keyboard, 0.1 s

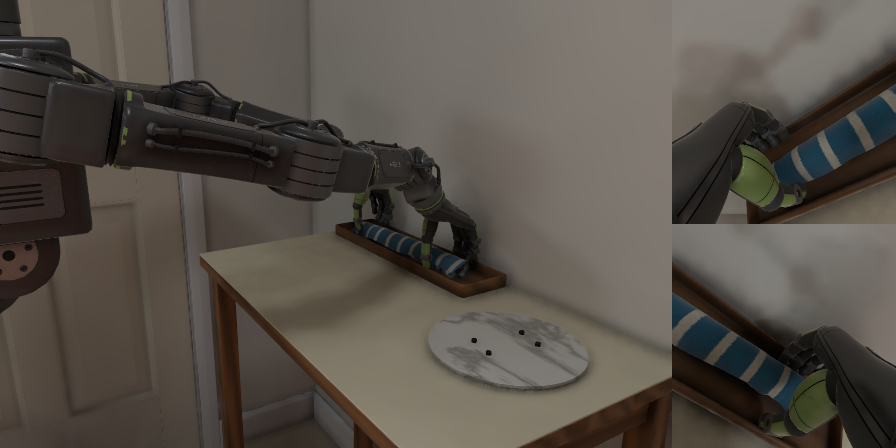R 209 368 1029, 2 100 3, 84 -3 54, 59, tips 15 5 124, 21 81 125, 4 77 125, -13 82 122, -28 83 110. L 84 354 1242, 4 100 3, -84 5 -54, 55, tips 15 -12 125, 21 -81 125, 4 -82 125, -13 -82 122, -28 -84 109. Base. Camera 396, 0 28 96, 100 0 0

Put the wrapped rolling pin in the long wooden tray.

R> a2 r12 s1 thumb 1 10 0 index 0 -3 0 middle 0 -11 0 ring 0 -9 0 little 1 -7 0 L> a2 r13 s2
